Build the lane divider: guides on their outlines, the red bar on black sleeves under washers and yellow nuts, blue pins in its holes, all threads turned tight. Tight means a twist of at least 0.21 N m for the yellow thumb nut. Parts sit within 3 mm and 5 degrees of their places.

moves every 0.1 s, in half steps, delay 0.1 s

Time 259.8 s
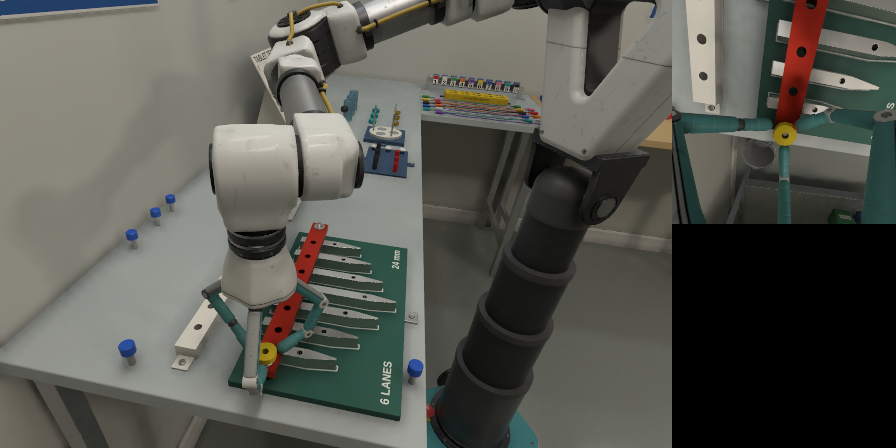C533 R482613333501600500587499450035t500476667i521512668m479512667e489528424

R504446499
R502438500
R502448500
R502466500
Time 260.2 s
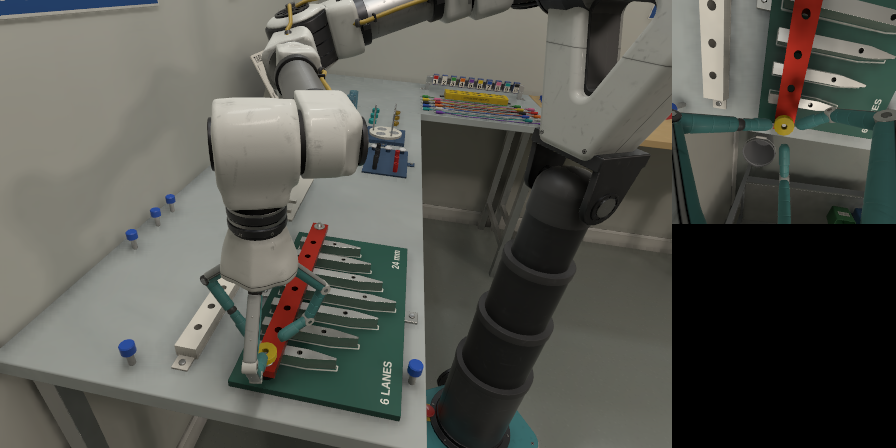C533 R482606333500600500587499450035t500476667i521512668m479512667e487524425

hold
hold
hold
hold
B496500500
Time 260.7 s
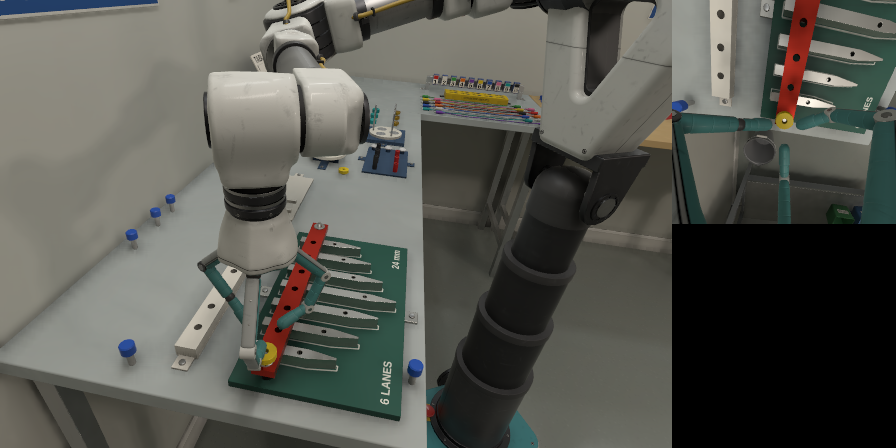C533 R482602333501600500587499450035t500476667i521512668m479512667e487522425

B484500500
B469500500
B462500501
B466500501
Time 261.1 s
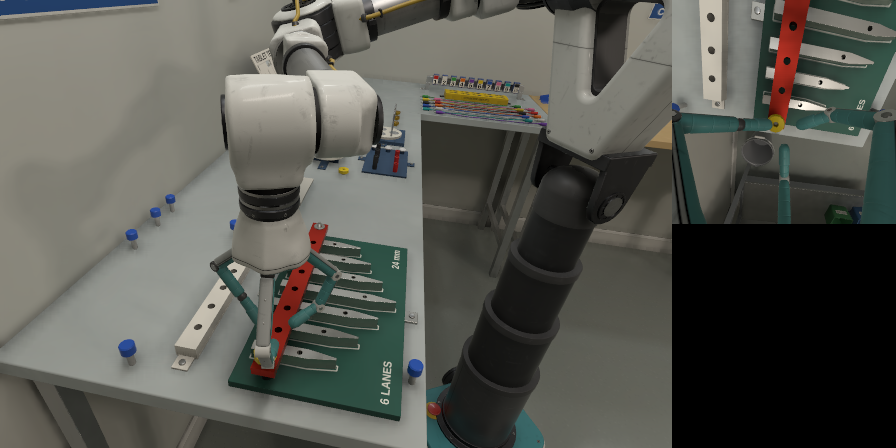C533 R488602335501600500587499450035t500476667i521512668m479512667e493522427

B479500500
R495504495
hold
hold
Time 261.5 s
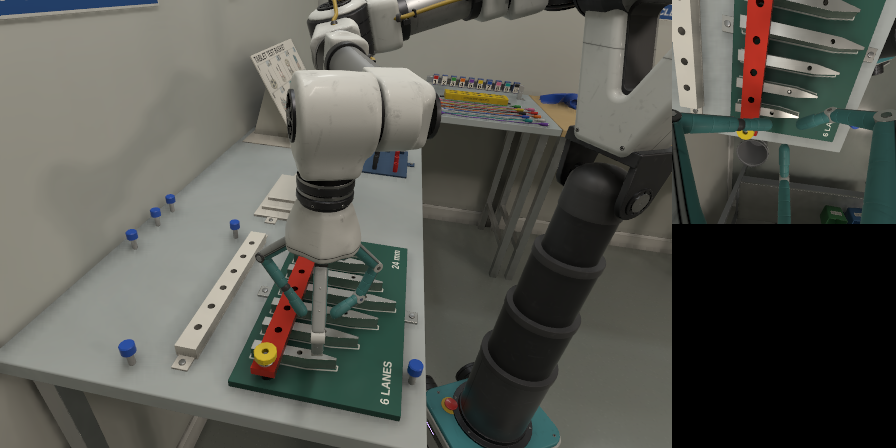C533 R499602338500600500587500450035t500476667i521512668m479512667e503523430

hold
hold
hold
hold
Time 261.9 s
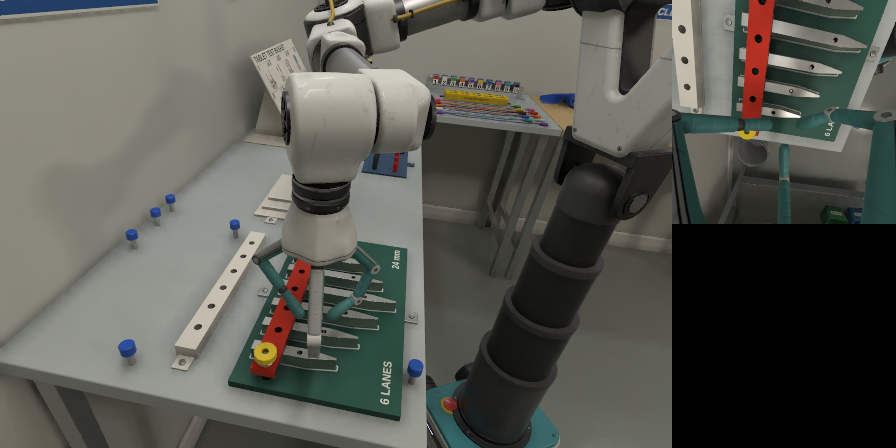C533 R498602338501600500587499450035t500476667i521512668m479512667e502523429

R502478501t500496500i503501500m497501500
R505460511500498500500
R508458550500496500500i502501500
R514472593500494500500
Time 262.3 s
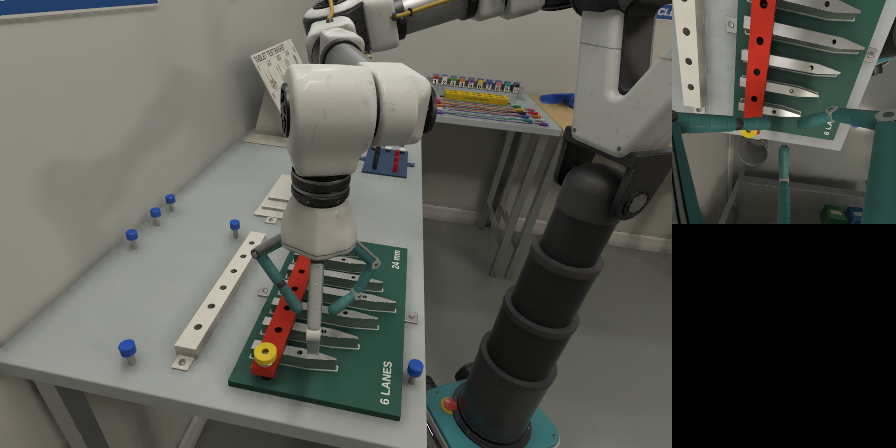C533 R498599339500600500587499450040t500473667i523513668m477513667e502521430

R514486630500494500500
R515494644500494500500
R516498648502494500500
R518498648502494500500
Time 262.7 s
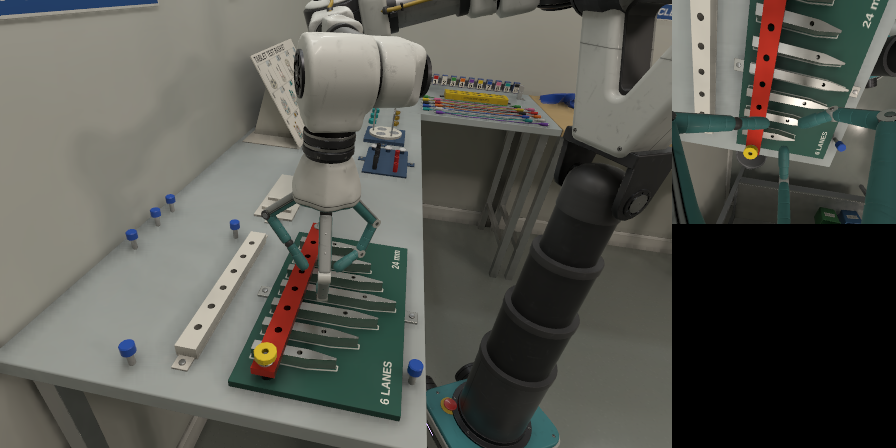C533 R500596358500600499588500453042t500472667i524513668m476513667e501520450

R518496646502492500500e536476644
R518498646502492500500
R518498646502492500500
R518498648502494500500
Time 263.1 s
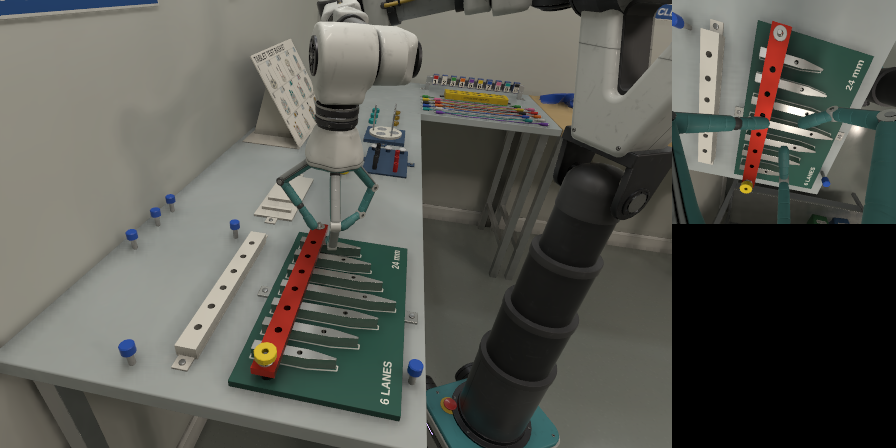C533 R502596384500600499590500457042t500472667i524513668m476513667e507517476

R518498648502494500500
R516498646502494500500
R516498646502492500500
R516498646500492500500
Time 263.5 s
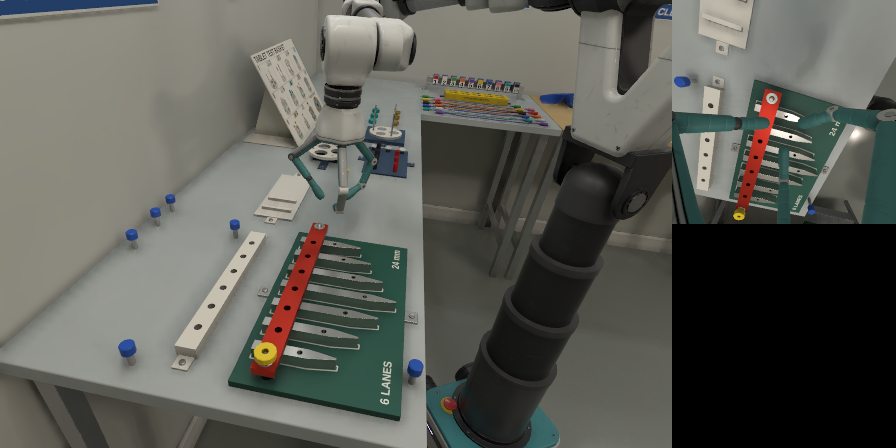C533 R504596411500600500592500461042t500472667i524513668m476513667e521512500

R518496648500492500500
R516496648502494500500
R518496646502494500500
R516498646502494500500
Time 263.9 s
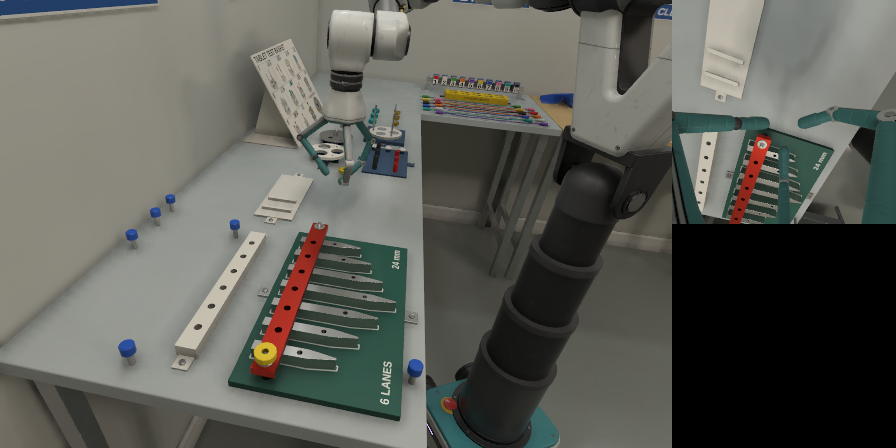C533 R507596438500600499594500465042t500472667i524513668m476513667e541503520

R516498646502492500500
R516498648502492500500
R516496646500492502500e624444539
R516496648500494502500
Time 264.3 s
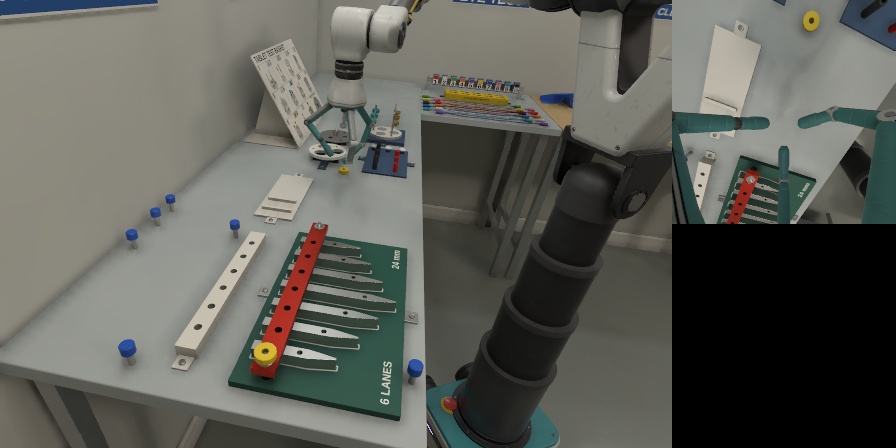C533 R509596464501600500595499470042t500472667i524513668m476513667e562492531

R518496646500494500500
R517502644502494500500
R514530620502494500500
R511562592502494501500
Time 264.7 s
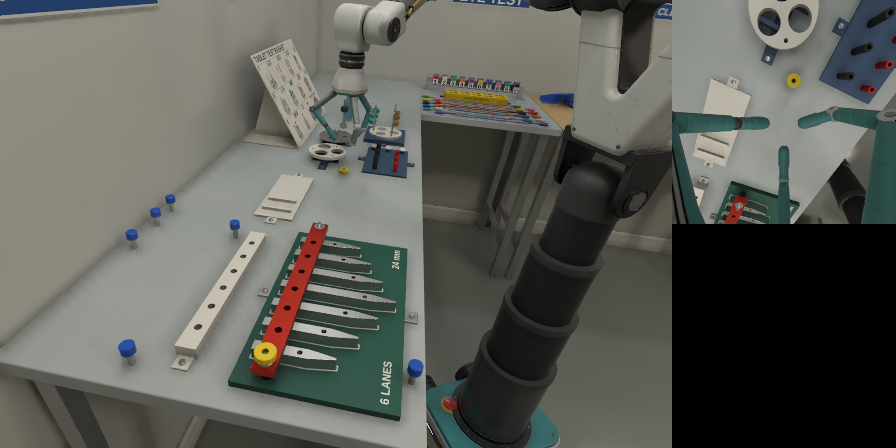C533 R511596490500600499596500473042t500472667i524513668m476513667e581484535

R506586554e485514499
R504594524500496500500
R501580504
R502558500
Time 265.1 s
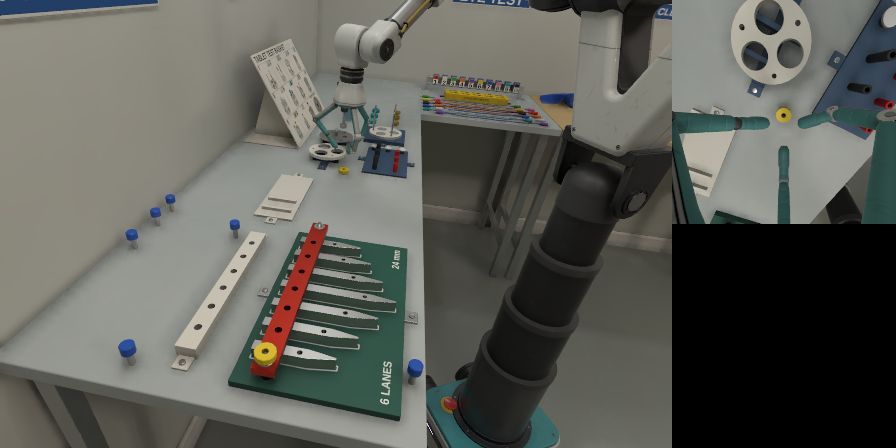C533 R512609502500600500597500476042t500472667i524513668m476513667e581484535

R501530498502500501500
hold
hold
R501498498
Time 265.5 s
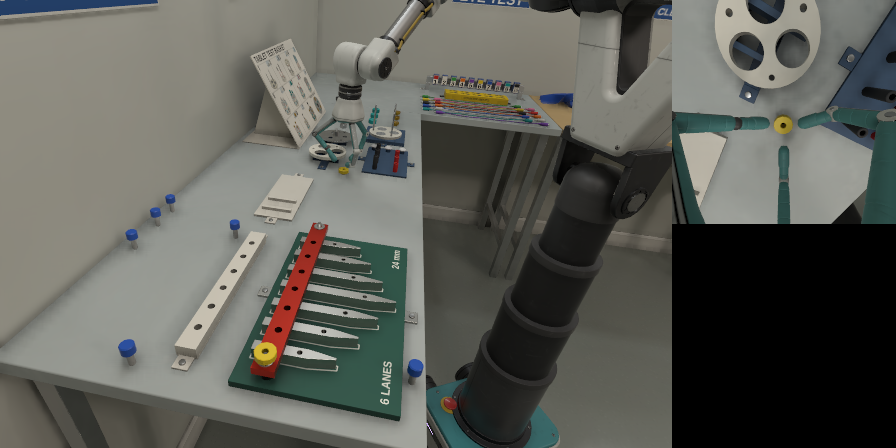C533 R512617503500600500597500477042t500472667i524513668m476513667e577486535

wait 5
R501496496
hold
hold
hold
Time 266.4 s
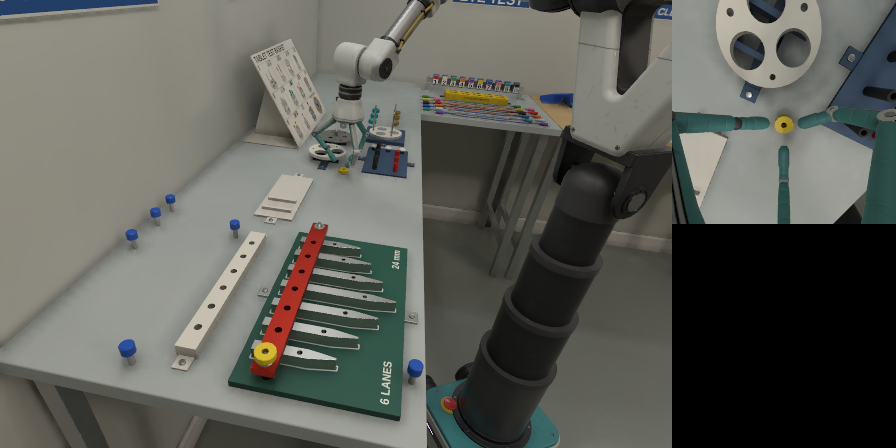C533 R512617503500600500597500477042t500472667i524513668m476513667e577486535

R501506498
R503516497
R503530497
R503536497
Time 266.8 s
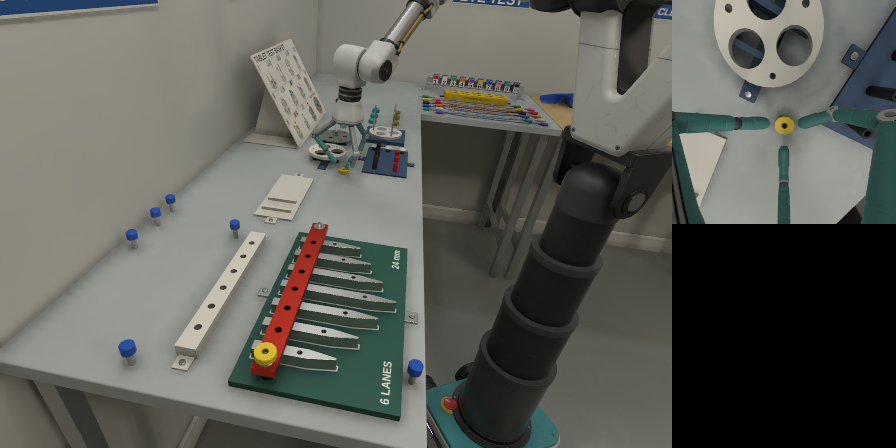C533 R512619502500600500597500477042t500472667i524513668m476513667e576487535

R501532498
R501522498
R501510498
hold
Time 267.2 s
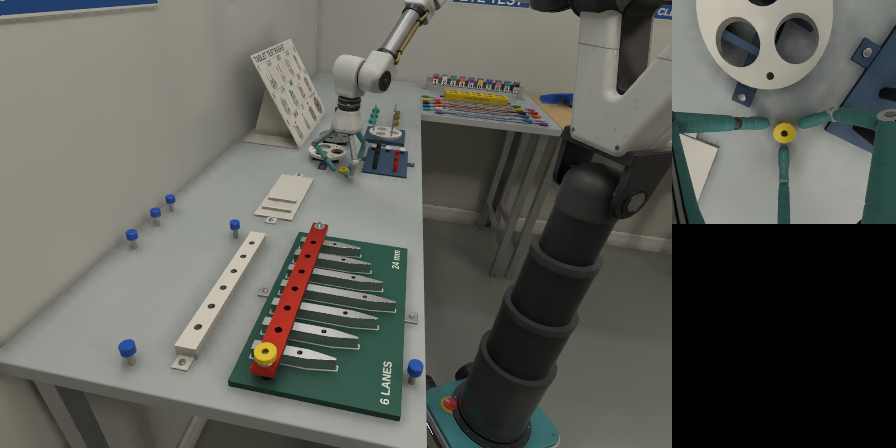C533 R512624502500600500597500477042t500472667i524513668m476513667e573489534

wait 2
Rt500506500i495498500m505497500
Rt500510500m509495500
Rt500505500i496497500m504498500
Rt500505500i496497500m504498500
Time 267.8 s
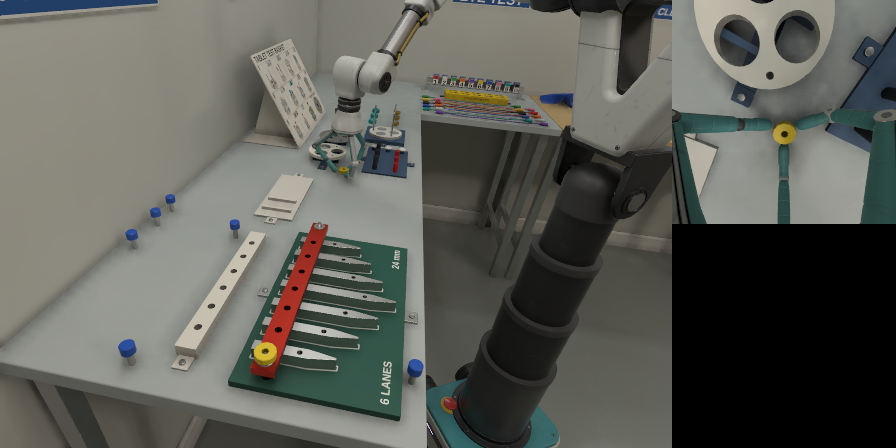C533 R512624502500600500597500477032t500478667i520512668m481511667e572489534

Rt500501499i498499499
Rt500504498i496498498m505497498
Rt500505497i495497497m506496497
hold
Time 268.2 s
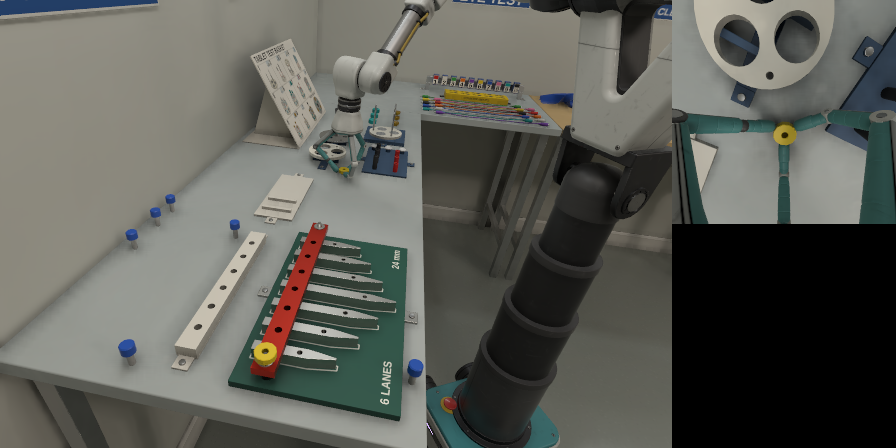C533 R512624502500600500597500477026t500481667i518510667m484509668e572489534

Ri494497497m506497497
hold
hold
R501480498
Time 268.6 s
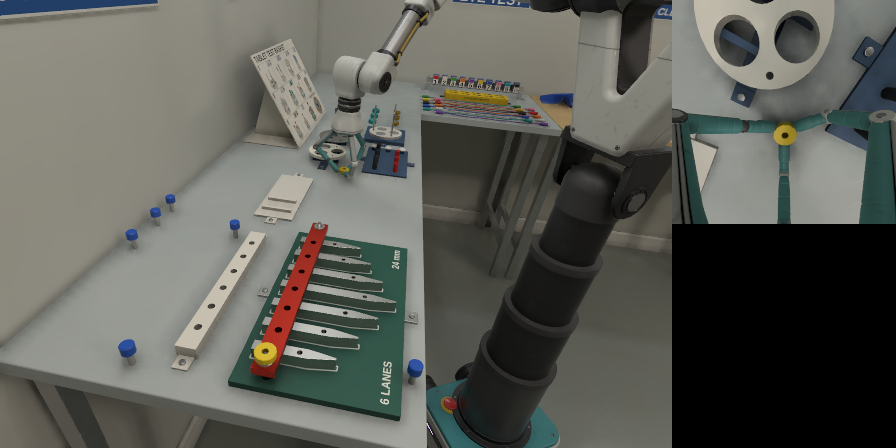C533 R512624502500600500597500477025t500482666i518510667m484509667e572489534

R501458494
R499426478500494500500
R496404456500486500500
R488406425500476500500e511496502
